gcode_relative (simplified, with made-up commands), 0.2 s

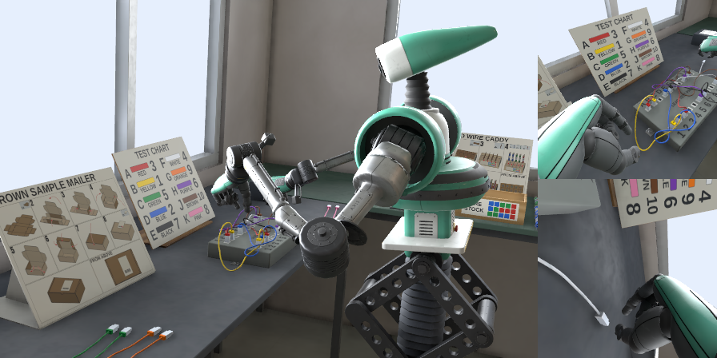R 563 -481 49, 19 -62 -76, 97 22 7, 6, tips 15 31 124, 16 62 125, 7 43 74, -10 40 66, -21 39 60. L 437 135 200, -18 -45 -87, -93 38 -1, 9, tips 15 -30 124, 15 -64 125, 6 -44 74, -10 -40 66, -21 -39 59. Base. Camera -196 1688 635, 33 -92 -21, -93 -35 6

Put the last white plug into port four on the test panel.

T1 G91 G1 X0.4 Y0.4 Z-13.5 A0.0 B0.0 C0.0 S6.5
T2 G91 G1 X0.0 Y0.0 Z0.0 A0.0 B0.0 C0.0 S9.0
